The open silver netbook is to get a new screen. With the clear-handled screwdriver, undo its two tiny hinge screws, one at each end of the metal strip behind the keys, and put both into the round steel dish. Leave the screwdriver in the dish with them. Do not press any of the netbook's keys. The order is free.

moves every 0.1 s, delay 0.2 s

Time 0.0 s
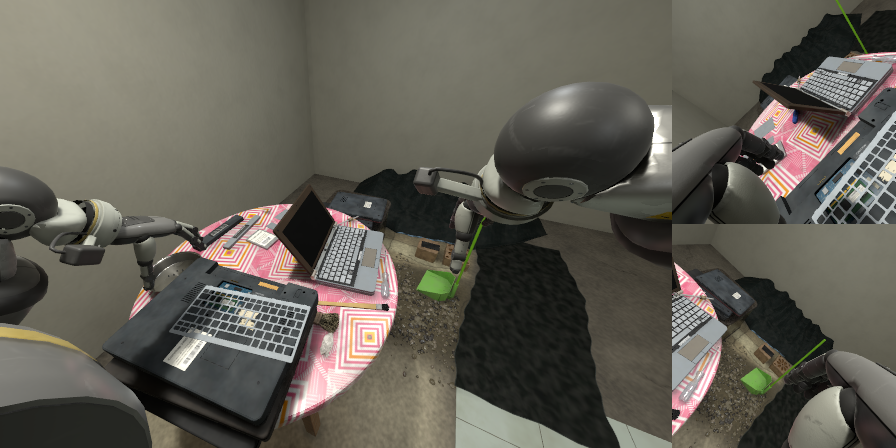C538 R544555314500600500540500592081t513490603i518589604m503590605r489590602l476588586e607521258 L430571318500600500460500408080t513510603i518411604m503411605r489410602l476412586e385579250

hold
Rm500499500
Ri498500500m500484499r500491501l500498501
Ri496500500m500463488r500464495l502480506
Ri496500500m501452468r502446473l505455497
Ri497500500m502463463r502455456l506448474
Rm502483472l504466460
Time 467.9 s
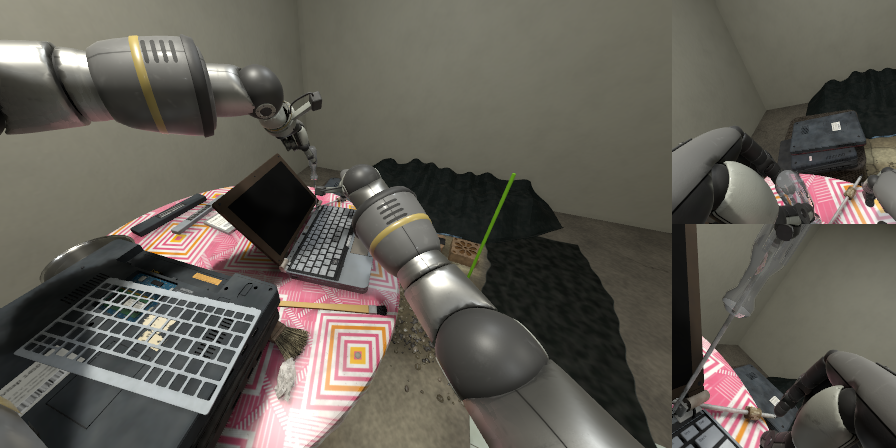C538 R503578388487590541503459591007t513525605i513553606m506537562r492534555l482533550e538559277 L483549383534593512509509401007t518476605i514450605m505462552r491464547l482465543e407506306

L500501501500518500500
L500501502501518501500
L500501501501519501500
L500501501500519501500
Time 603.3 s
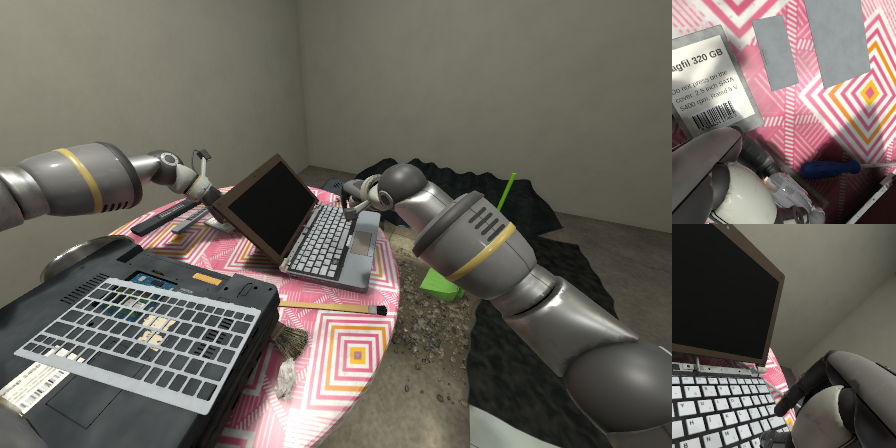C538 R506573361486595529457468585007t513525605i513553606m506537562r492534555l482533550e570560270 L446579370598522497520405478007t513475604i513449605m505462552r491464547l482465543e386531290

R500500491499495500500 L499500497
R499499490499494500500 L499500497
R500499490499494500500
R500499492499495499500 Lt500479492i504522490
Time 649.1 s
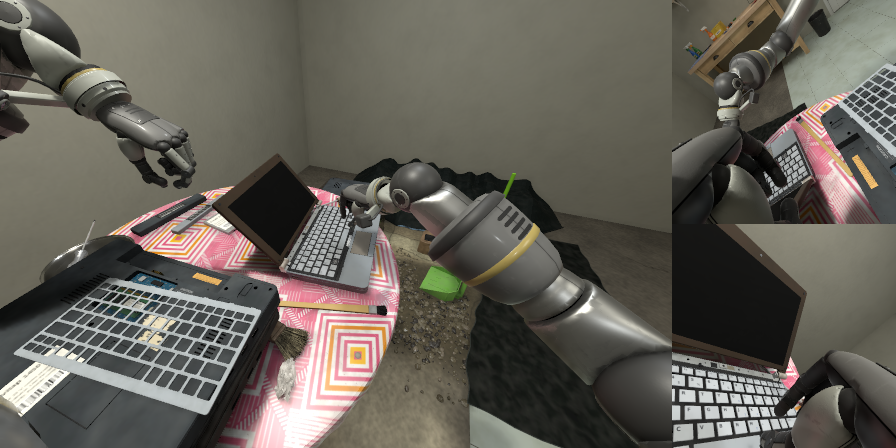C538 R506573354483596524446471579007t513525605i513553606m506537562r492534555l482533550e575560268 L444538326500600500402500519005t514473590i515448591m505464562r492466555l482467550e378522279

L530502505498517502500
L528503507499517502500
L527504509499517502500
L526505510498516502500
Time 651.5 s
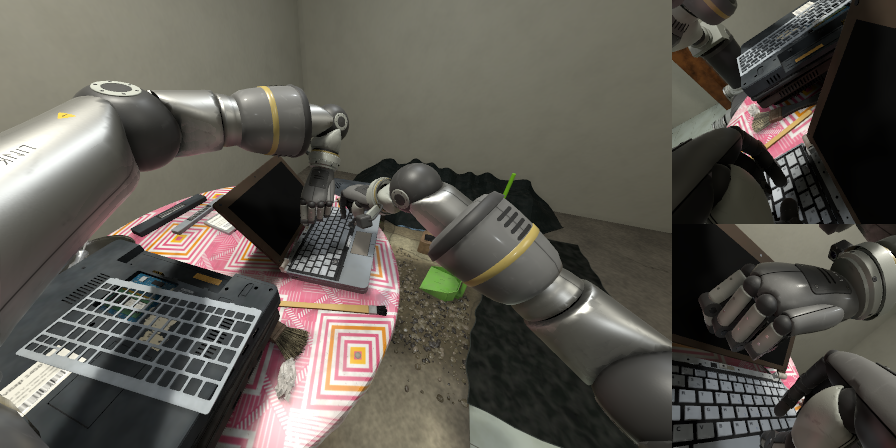C538 R506573354483596524446471579007t513525605i513553606m506537562r492534555l482533550e575560268 L483576352486599507515495599005t514473590i515448591m505464562r492466555l482467550e440519321

hold
L500499500500500500500
L499502501
L497509501499501500500
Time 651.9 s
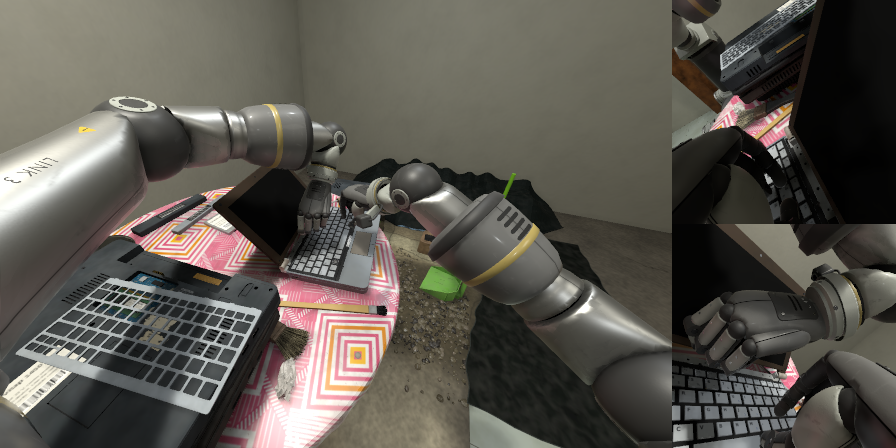C538 R506573354483596524446471579007t513525605i513553606m506537562r492534555l482533550e575560268 L482580353486599507517495598005t514473590i515448591m505464562r492466555l482467550e441520321

L495516501498503501500
L497513501498502501500
L499504501
hold
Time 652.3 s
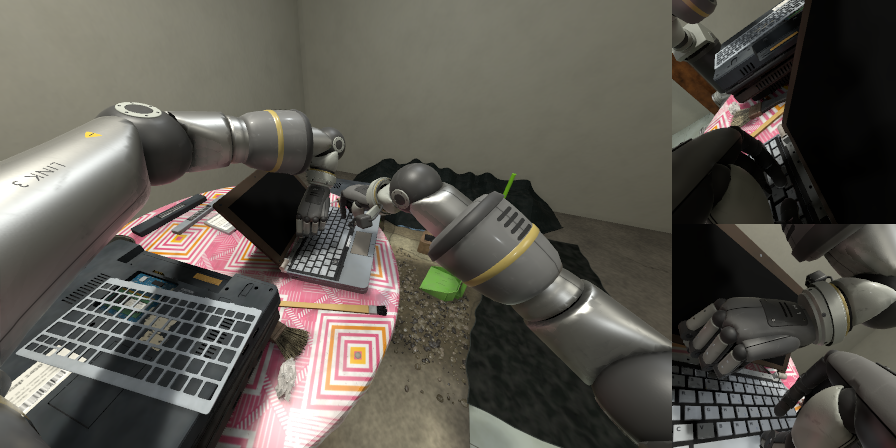C538 R506574354483596524446471579007t513525605i513553606m506537562r492534555l482533550e575560268 L481585353485599506520497598005t514473590i515448591m505464562r492466555l482467550e442523321

hold
L498506501499500500500
L497511502499499500500
L498511502
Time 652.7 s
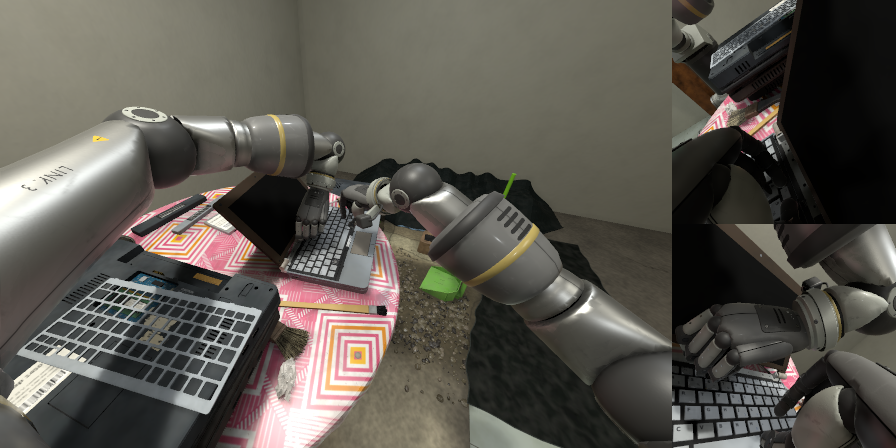C538 R506573354483596524446471579007t513525605i513553606m506537562r492534555l482533550e575560268 L480585353486599505519498598005t514473590i515448591m505464562r492466555l482467550e442523321

L499508501
hold
hold
hold
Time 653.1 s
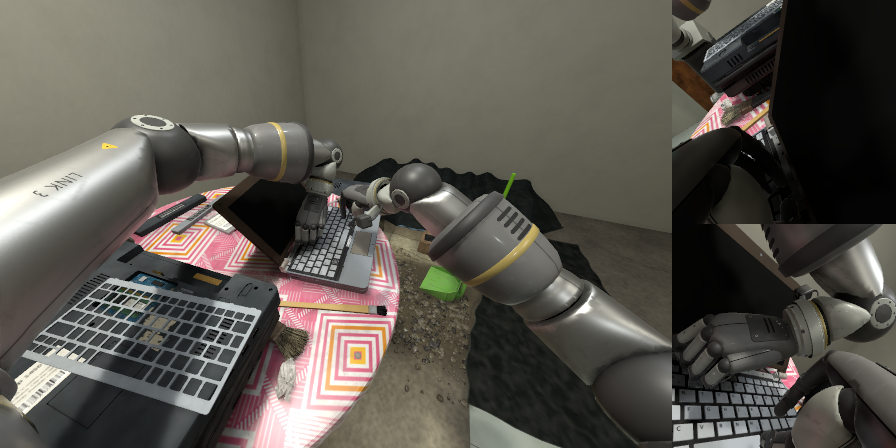C538 R506573354483596524446471579007t513525605i513553606m506537562r492534555l482533550e575560268 L479589354485599504519498598005t514473590i515448591m505464562r492466555l482467550e442525321

hold
L500501500
L500502500
L500503500
hold
L500502500
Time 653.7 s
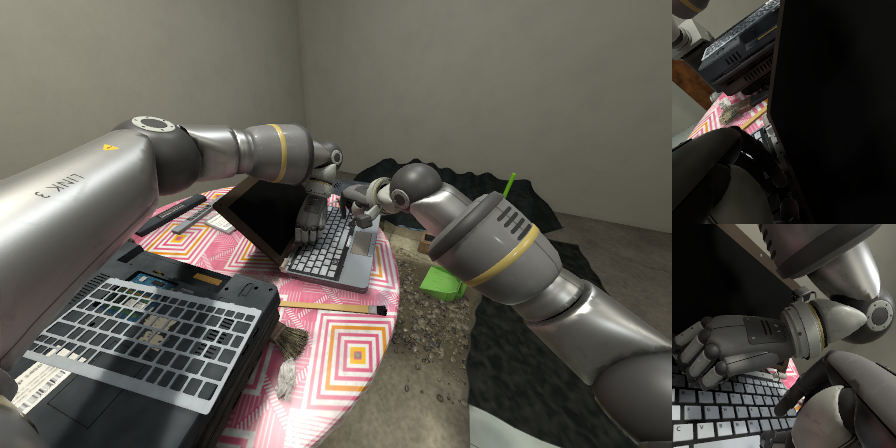C538 R506573354483596524446471579007t513525605i513553606m506537562r492534555l482533550e575560268 L480590354485599504519498598005t514473590i515448591m505464562r492466555l482467550e442526321

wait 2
Lt500496500i500503501
Lt500495500i500504501
L500501500t500495500
Li500504500
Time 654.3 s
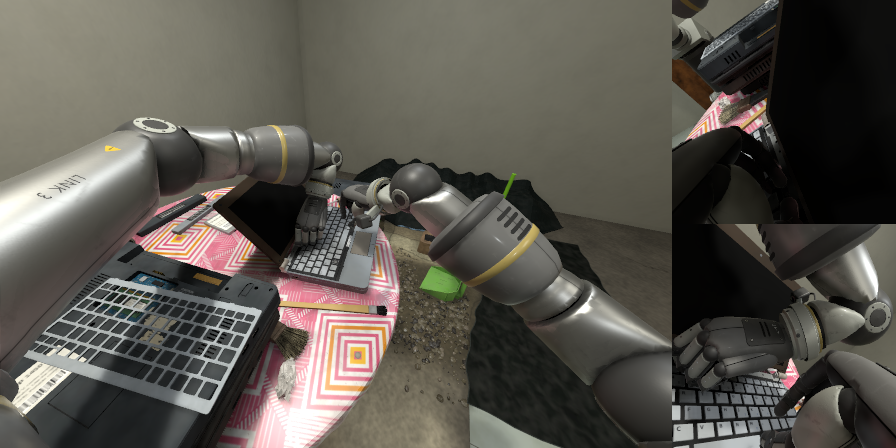C538 R506573354483596524446471579007t513525605i513553606m506537562r492534555l482533550e575560268 L480590354485599504519498598001t515470590i515450591m505464562r492466555l482467550e442526321

Lt500498500i500505500
Lt500497500
Lt500497500i500504500
Lt500499499i500501499
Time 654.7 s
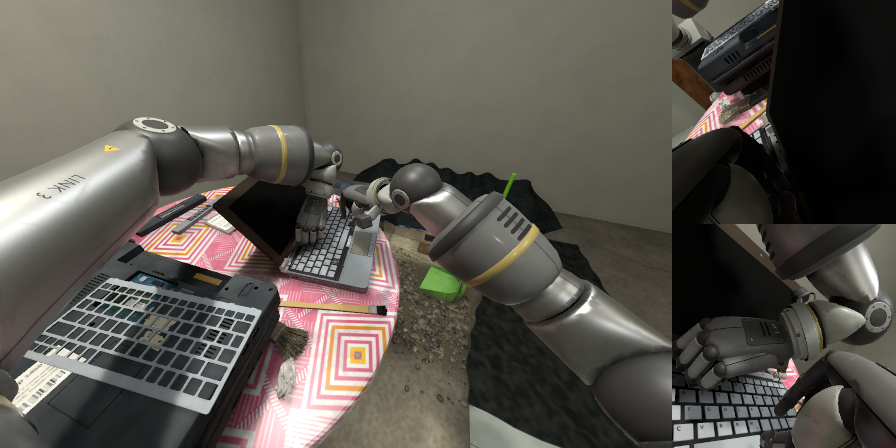C538 R506573354483596524446471579007t513525605i513553606m506537562r492534555l482533550e575560268 L480590354485599504519498598000t515468591i516454592m505464562r492466555l482467550e442526321

Lt501497497i501503497m500500498r500500498l500500498
L500501501m500500497
Lt501496497i501505498r500500497
L500501500t500496498i500504499m500500497l501500498
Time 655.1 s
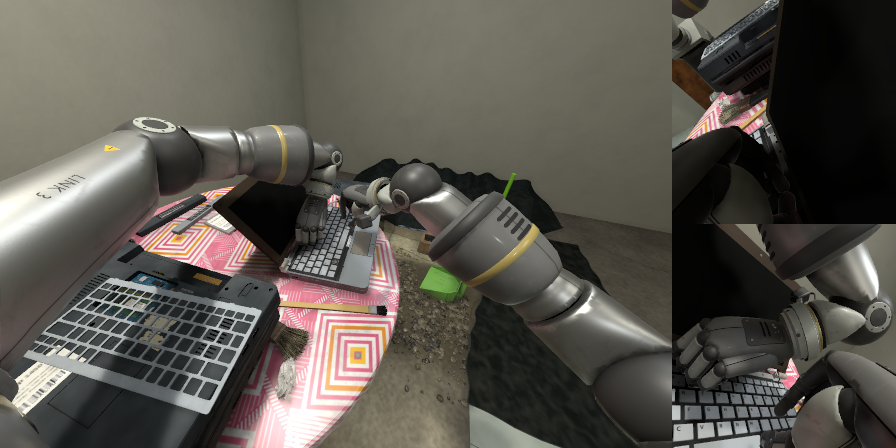C538 R506574354483596524446471579007t513525605i513553606m506537562r492534555l482533550e575560268 L480590354485599504519498598000t515468590i516454591m505464561r492466554l482467548e442526321

Lt500497499i500503500m500500497r500500498
L500502500r500500498l500499498
hold
L500502500t500496498r499499499
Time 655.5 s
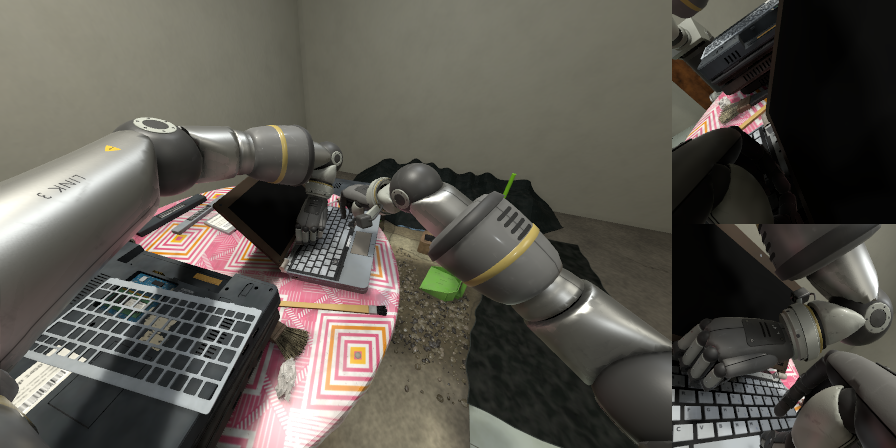C538 R506573354483596524446471579007t513525605i513553606m506537562r492534555l482533550e575560268 L480590354485599504519498598000t515468591i516455591m505464557r492466552l483467546e443526321

Lt500495498i501503499m500499499r499499499l500499499
Lm500499498r500499499
Lr500499498l500499499
Li500504498
Lm500500499l500500499
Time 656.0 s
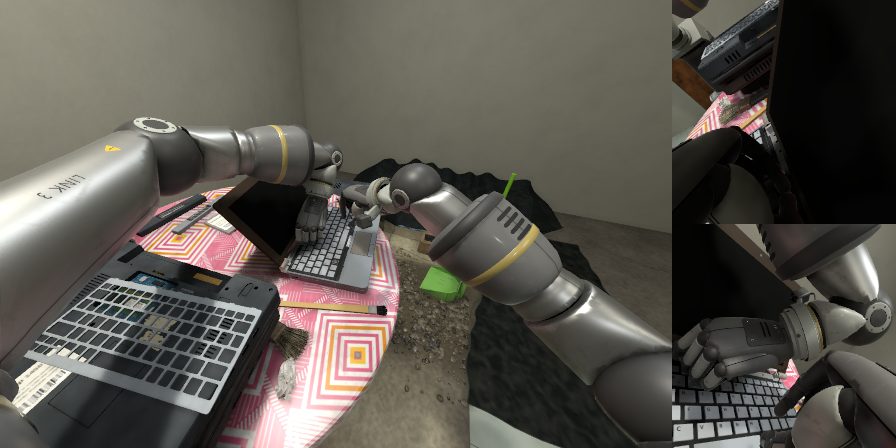C538 R506573354483596524446471579007t513525605i513553606m506537562r492534555l482533550e575560268 L480590354485599504519498598000t515468591i516455591m505463556r492465550l482466545e443526321

L500499500
L500498500
L500495500
L500492500t500496498i501502499
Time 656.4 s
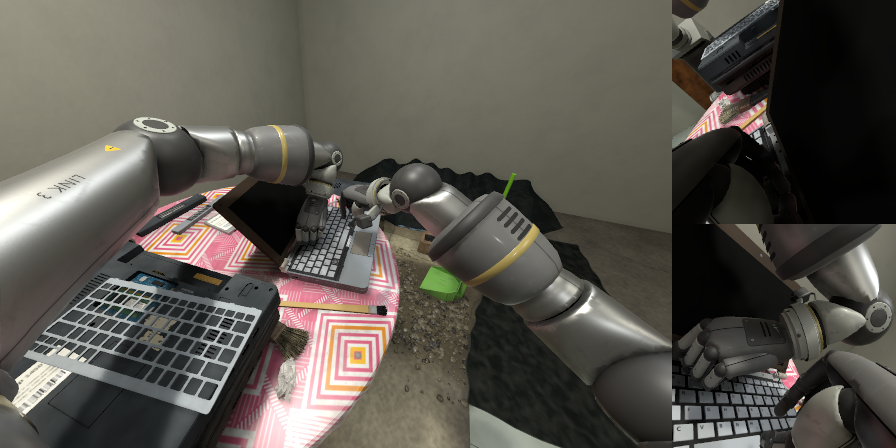C538 R506574354483596524446471579007t513525605i513553606m506537562r492534555l482533550e575560268 L480590354485599504519498598000t515468591i516455592m505463554r492465549l482466544e442525321

L501490500t500497498m500500501r500500501l500500501
L503488500m500500502
L503490499i500502499
L501495499r500500501l501501501
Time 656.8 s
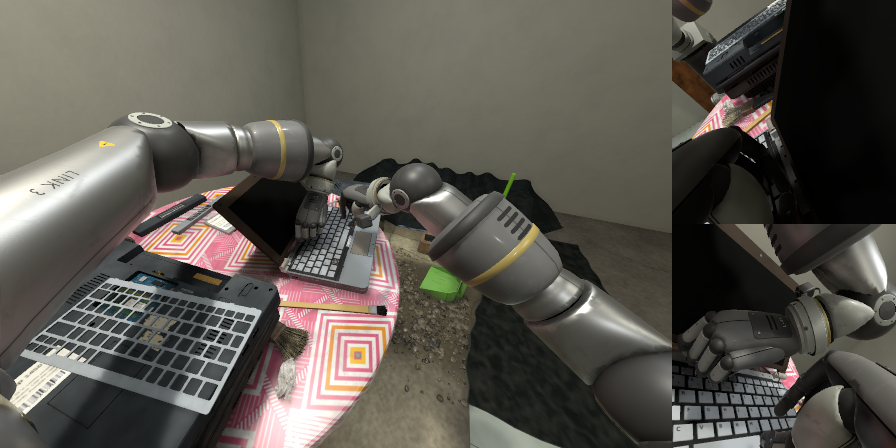C538 R506573354483596524446471579007t513525605i513553606m506537562r492534555l482533550e575560268 L480586354486599504519498598000t515468591i516455592m505463555r492465549l482466544e442523321

hold
hold
hold
R506496496500502500500 L506480497502497499500
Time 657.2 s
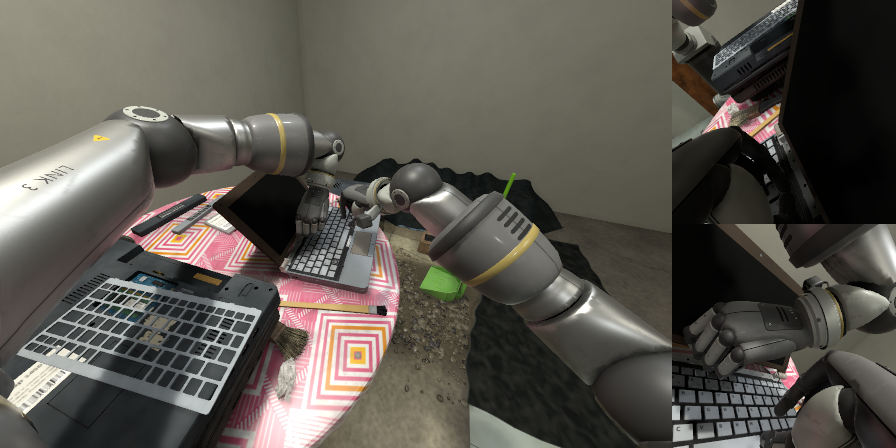C538 R506573354483596524446471579007t513525605i513553606m506537562r492534555l482533550e575560268 L481584354486599504519498598000t515468590i516454592m505463556r492465550l482466546e442523321

R511491493500503500500 L512460494504493499500
R513488491501504500500 L512457491504490499500
R513490492500504500500 L507466491501487499500
R513492493499504500500 L504472492499484500500
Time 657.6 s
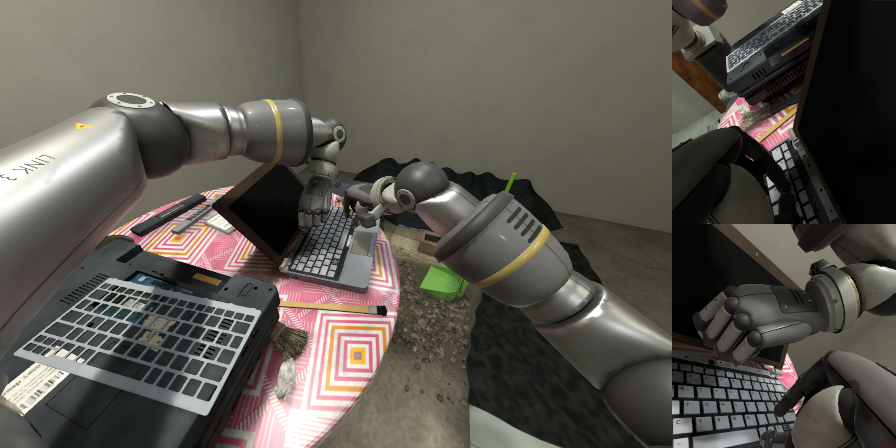C538 R509571352484596525449471581007t513525605i513553606m506537562r492534555l482533550e578560267 L484573352486599507512494599000t515468590i516454592m505463556r492465550l482467546e439516320

R513490492500504500500 L504473491498482500500
R513489491500504500500 L502473489498482500500
R512490492500504500500 L498473488498482500500
R512490492500504500500 L493475487498482500500
